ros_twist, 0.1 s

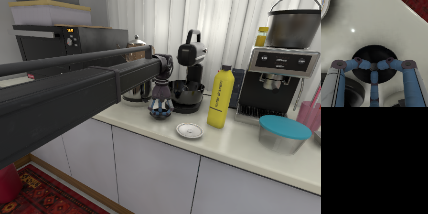R 942 65 794, 0 0 -100, 0 100 0, 18, tips 0 -18 132, 14 8 132, -14 8 132. Camera 303 -246 1154, 82 40 -41, 45 -89 4

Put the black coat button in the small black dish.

twist: {linear: {x: 0.000, y: 0.000, z: -0.018}, angular: {x: 0.00, y: 0.00, z: 0.00}}
gripper: {position: 0.003}
thumb: {thumb_x: 0.000, thumb_y: 0.000, thumb_z: 0.000}
index: {index_x: 0.000, index_y: 0.000, index_z: 0.000}
middle: {middle_x: 0.000, middle_y: 0.000, middle_z: 0.000}
